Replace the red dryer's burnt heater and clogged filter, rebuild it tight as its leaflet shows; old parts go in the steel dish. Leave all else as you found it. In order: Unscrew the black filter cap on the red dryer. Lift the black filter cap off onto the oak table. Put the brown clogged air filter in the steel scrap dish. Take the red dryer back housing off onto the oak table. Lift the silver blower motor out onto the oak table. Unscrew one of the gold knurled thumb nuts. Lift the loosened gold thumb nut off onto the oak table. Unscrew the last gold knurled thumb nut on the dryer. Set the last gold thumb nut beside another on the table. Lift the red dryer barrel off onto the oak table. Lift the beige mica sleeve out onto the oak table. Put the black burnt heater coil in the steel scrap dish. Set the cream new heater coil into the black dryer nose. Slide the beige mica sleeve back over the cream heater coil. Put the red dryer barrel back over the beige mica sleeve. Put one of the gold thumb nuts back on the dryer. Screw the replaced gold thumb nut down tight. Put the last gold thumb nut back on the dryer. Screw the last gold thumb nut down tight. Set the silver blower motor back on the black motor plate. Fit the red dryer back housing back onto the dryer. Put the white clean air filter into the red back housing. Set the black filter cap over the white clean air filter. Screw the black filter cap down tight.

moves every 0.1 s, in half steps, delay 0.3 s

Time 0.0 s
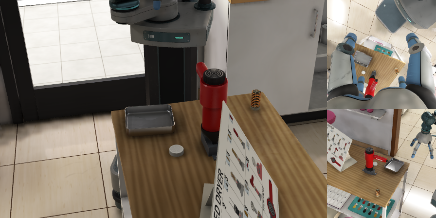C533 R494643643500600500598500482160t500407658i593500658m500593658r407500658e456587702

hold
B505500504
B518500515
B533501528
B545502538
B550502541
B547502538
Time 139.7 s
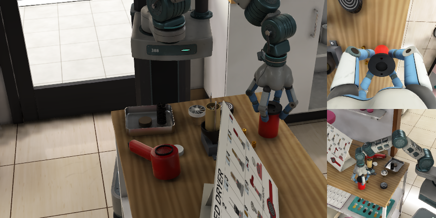C533 R572705566500600500585500448055t500463657i538500657m500537657r464500657e530609616

R452412484
R447416481500502500500
R439422478
R432428476501502501500
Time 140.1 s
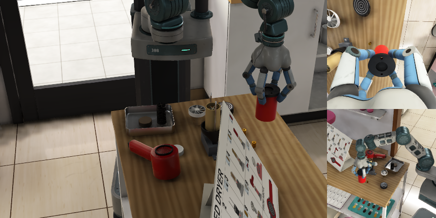C533 R566686564500600499585500447054t500464657i537500657m500537657r464500657e522603620

R426434476
R422442474
R416448471500502500500
R415458470
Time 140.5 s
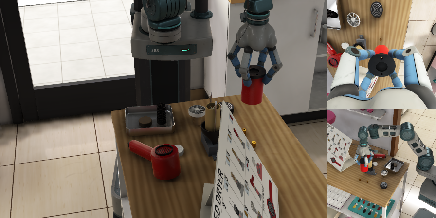C533 R553670559500600500584500446054t500464657i537500657m500537657r464500657e514599621

R425476474
R438496481
R464512487
R483520494
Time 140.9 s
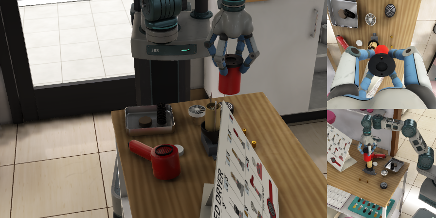C533 R535660553500600500584500445054t500464657i537500657m500537657r464500657e505598619

R496516498
hold
hold
hold
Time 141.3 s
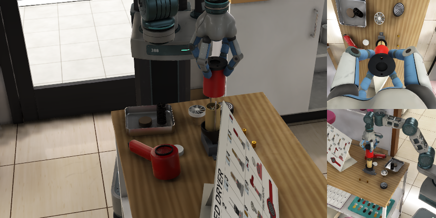C533 R528662551500600500584500445054t500464657i537500657m500537657r464500657e503598619

hold
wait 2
R500514500
R500532500
R500552500
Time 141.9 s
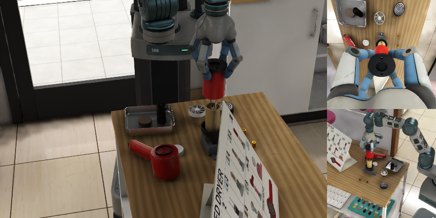C533 R528662551500600500584500445054t500464657i537500657m500537657r464500657e503598619

R500566500
R500572500
R500570500
R500556500
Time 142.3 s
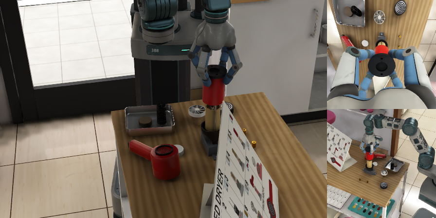C533 R528669551500600500584500445054t500464657i537500657m500537657r464500657e503599618

R499542501
R499530501
R500522500
R500520500
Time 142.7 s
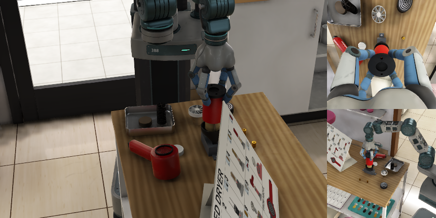C533 R528683551500600500584500445054t500464657i537500657m500537657r464500657e503600616

R500518500
hold
R500502500
hold
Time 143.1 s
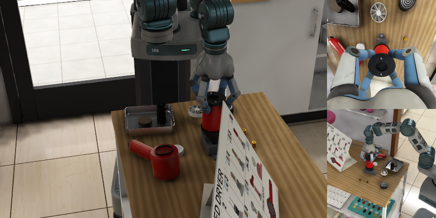C533 R528689551500600500584500445054t500464657i537500657m500537657r464500657e503602615

hold
Rt500507498i488500496m501488496r512500496
Rt500501500i499500500m500500499r499500500
Rt500498500i502500500m500502500r498500500
Rt500496500i504500500m500504500r496500500
Rt500489500i511500500m500511500r489500500
Rt500487500i512500500m500512500r487500500
Rt500492500i508500500m500509500r491500500
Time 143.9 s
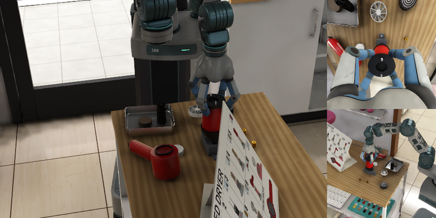C533 R528690551500600500584500445057t500462657i539500657m500538657r462500657e503602615

Rm500504500
Rm500501500
hold
hold
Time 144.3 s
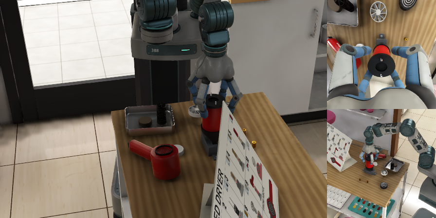C533 R528690551500600500584500445082t500450657i550500657m500550657r450500657e503602615

hold
R500498500
hold
R500492500
R500480500
R500462500
R500444500
